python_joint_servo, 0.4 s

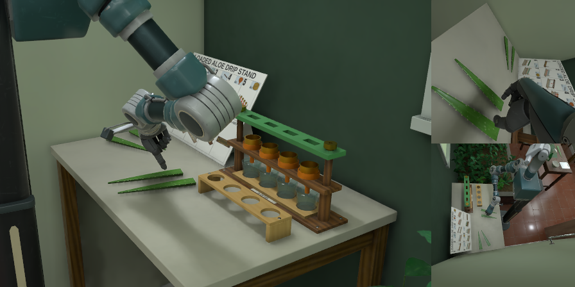R joints 37 28 -102 112 -6 -51 25, 304 91 65, 39 -7 -92, 18 98 0, 24, tips 15 20 125, 15 75 125, 6 43 74, -10 40 66, -21 39 59. Torso joints 901. Base. Camera -161 -1105 595, 44 83 -35, 89 -46 1
arm.servo_j([0.643, 0.490, -1.788, 1.948, -0.107, -0.895, 0.431])
arm.gripper.move(0.024)
arm.move_thumb(0.015, 0.020, 0.125)
arm.move_index(0.015, 0.075, 0.125)
arm.move_middle(0.006, 0.043, 0.074)
arm.move_ring(-0.010, 0.040, 0.066)
arm.move_little(-0.021, 0.039, 0.059)
torso.move(0.901)
base.move(0.000, 0.000, 0.000)

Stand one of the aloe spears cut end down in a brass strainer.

arm.servo_j([0.497, 0.524, -1.835, 1.948, -0.568, -1.005, 0.479])
arm.gripper.move(0.011)
arm.move_thumb(0.016, 0.026, 0.123)
arm.move_index(0.016, 0.067, 0.124)
arm.move_middle(0.006, 0.044, 0.074)
arm.move_ring(-0.010, 0.040, 0.065)
arm.move_little(-0.022, 0.039, 0.059)
base.move(0.000, 0.000, -0.001)
